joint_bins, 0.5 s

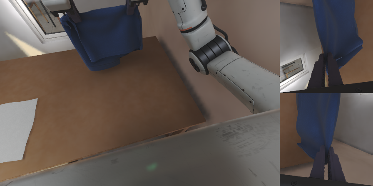R joints 70 6 -33 92 25 -115 -55, 615 -101 482, 61 1 -79, 79 4 61, 8. L joints 107 24 -87 92 71 -85 -21, 610 83 481, 61 0 -79, -79 -3 -61, 7. Torso joints 377. Base. Head -14 57. Camera 138 -17 677, 52 -13 -84, -25 -97 0

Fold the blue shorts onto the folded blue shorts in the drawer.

128 128 128 128 128 128 128 10 128 128 128 128 128 128 128 14 128 128 128 128 128 128
